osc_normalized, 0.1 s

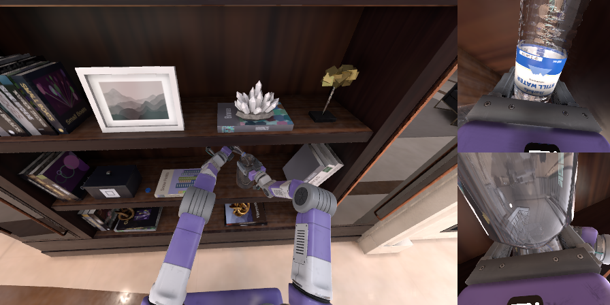R 714 -134 233, 88 47 0, -47 88 0, 85. L 771 -72 321, 82 -58 0, -24 -34 91, 66. Camera 54 -4 907, 74 -3 -67, -5 -100 0

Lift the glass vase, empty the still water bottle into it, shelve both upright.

[0.000, 0.000, 0.000, 0.000, 0.000, 0.000, -0.60, -0.003, -0.006, -0.003, 0.000, 0.000, 0.000, -0.28]
